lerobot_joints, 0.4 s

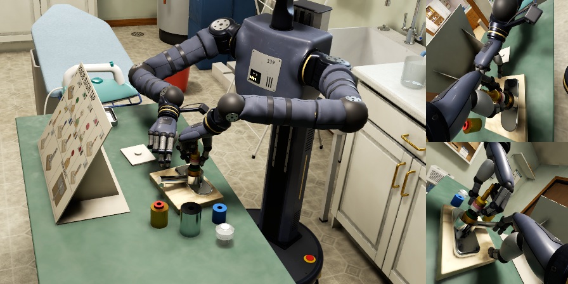R joints 64 27 -70 103 27 -47 45, 606 49 65, 40 31 -86, 68 53 51, 39, tips 15 20 124, 24 74 125, 6 74 125, -10 41 66, -21 39 60. L joints 97 43 -92 87 115 -62 -36, 573 129 101, 1 1 -100, -25 97 1, 22, tips 15 -27 125, 24 -64 125, 7 -64 125, -10 -43 56, -22 -42 51. Torso joints 629. Camera 1540 1027 919, -66 -57 -50, -68 73 6
{"right_j1.pos": 63.8, "right_j2.pos": 27.0, "right_j3.pos": -69.6, "right_j4.pos": 103.5, "right_j5.pos": 26.7, "right_j6.pos": -47.0, "right_j7.pos": 45.3, "right_grip.pos": 41, "right_thumb_x.pos": 14.6, "right_thumb_y.pos": 20.0, "right_thumb_z.pos": 124.0, "right_index_x.pos": 23.9, "right_index_y.pos": 74.3, "right_index_z.pos": 124.9, "right_middle_x.pos": 6.3, "right_middle_y.pos": 73.9, "right_middle_z.pos": 125.2, "right_ring_x.pos": -9.8, "right_ring_y.pos": 40.5, "right_ring_z.pos": 65.9, "right_little_x.pos": -21.4, "right_little_y.pos": 39.3, "right_little_z.pos": 59.7, "left_j1.pos": 96.8, "left_j2.pos": 42.8, "left_j3.pos": -91.7, "left_j4.pos": 87.3, "left_j5.pos": 114.5, "left_j6.pos": -61.9, "left_j7.pos": -36.0, "left_grip.pos": 23, "left_thumb_x.pos": 15.2, "left_thumb_y.pos": -27.1, "left_thumb_z.pos": 124.7, "left_index_x.pos": 23.7, "left_index_y.pos": -63.9, "left_index_z.pos": 125.2, "left_middle_x.pos": 6.5, "left_middle_y.pos": -64.3, "left_middle_z.pos": 125.2, "left_ring_x.pos": -10.1, "left_ring_y.pos": -43.4, "left_ring_z.pos": 55.8, "left_little_x.pos": -22.0, "left_little_y.pos": -42.2, "left_little_z.pos": 51.0, "t1.pos": 628.9}

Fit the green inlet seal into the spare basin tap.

{"right_j1.pos": 63.8, "right_j2.pos": 27.0, "right_j3.pos": -69.6, "right_j4.pos": 103.5, "right_j5.pos": 26.7, "right_j6.pos": -47.0, "right_j7.pos": 45.4, "right_grip.pos": 41, "right_thumb_x.pos": 14.5, "right_thumb_y.pos": 20.1, "right_thumb_z.pos": 124.0, "right_index_x.pos": 23.9, "right_index_y.pos": 74.3, "right_index_z.pos": 124.9, "right_middle_x.pos": 6.3, "right_middle_y.pos": 74.0, "right_middle_z.pos": 125.1, "right_ring_x.pos": -9.9, "right_ring_y.pos": 40.4, "right_ring_z.pos": 65.6, "right_little_x.pos": -21.1, "right_little_y.pos": 39.4, "right_little_z.pos": 59.8, "left_j1.pos": 96.1, "left_j2.pos": 42.9, "left_j3.pos": -92.2, "left_j4.pos": 87.4, "left_j5.pos": 114.2, "left_j6.pos": -60.9, "left_j7.pos": -36.4, "left_grip.pos": 7, "left_thumb_x.pos": 16.3, "left_thumb_y.pos": -38.8, "left_thumb_z.pos": 121.8, "left_index_x.pos": 22.9, "left_index_y.pos": -58.7, "left_index_z.pos": 124.1, "left_middle_x.pos": 5.8, "left_middle_y.pos": -58.1, "left_middle_z.pos": 123.0, "left_ring_x.pos": -10.3, "left_ring_y.pos": -42.8, "left_ring_z.pos": 55.9, "left_little_x.pos": -21.5, "left_little_y.pos": -41.8, "left_little_z.pos": 51.0, "t1.pos": 629.1}
